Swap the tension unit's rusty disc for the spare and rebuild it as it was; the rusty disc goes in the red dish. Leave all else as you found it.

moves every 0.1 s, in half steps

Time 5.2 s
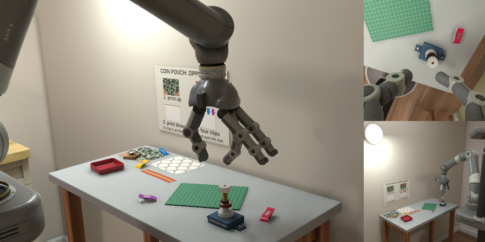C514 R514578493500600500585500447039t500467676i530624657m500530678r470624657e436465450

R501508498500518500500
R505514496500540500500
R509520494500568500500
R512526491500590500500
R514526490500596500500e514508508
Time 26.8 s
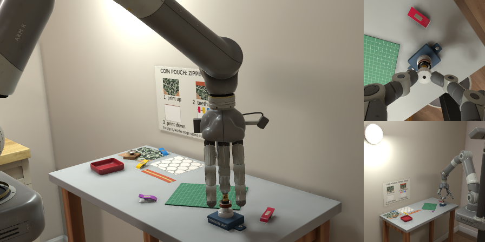C514 R518594491500600500501500400020t500477675i530605671m500520677r470605671e442469461

R500500500500398500500
R500500500500398500500i500494503r500494503
R500498500502398501500i500494503r500494503
R500498500502398501500e508504472
R502498501500398500500
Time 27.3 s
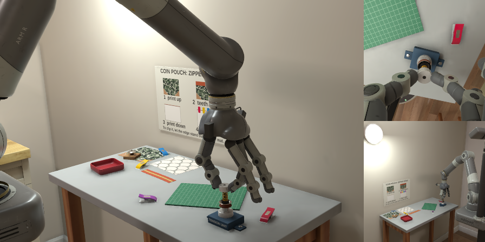C514 R518594491500600500584500446020t500477675i530596676m500520677r470596676e444470455

R500498500500398500500
R500500500500398500500
R500500500500398500500
R499498502500398500500e510506473
R499498502502398501500
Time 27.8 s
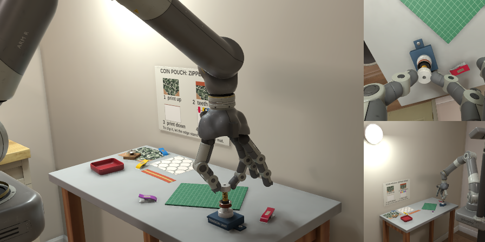C514 R518594491500600500591500541020t500477675i530595676m500520677r470595676e446471449

R500498500502398501500
R499498502500398500500
R499498502500398500500
R499500502500398500500e511512471
R499500502500398500500
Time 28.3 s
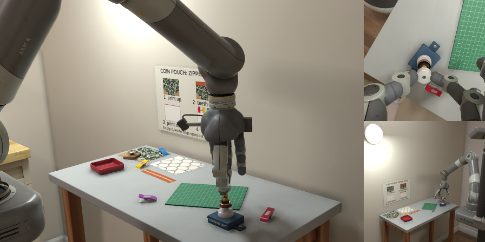C514 R518594491500600500515500599020t500477675i530595676m500520677r470595676e449473442

R499498502500398500500
R499498502500400500500
R498498499500398500500
R498498499500398500500e512514470
R498500499500398500500
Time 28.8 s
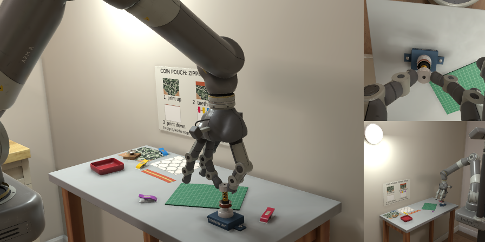C514 R518594491500600500433500574020t500477675i530595676m500520677r470595676e452477435

R498498499500398500500
R497500501500398500500e522532453
R498500499500396500500e539560423
R500498500502410501500e539566425
R500494500500454500500e523544455
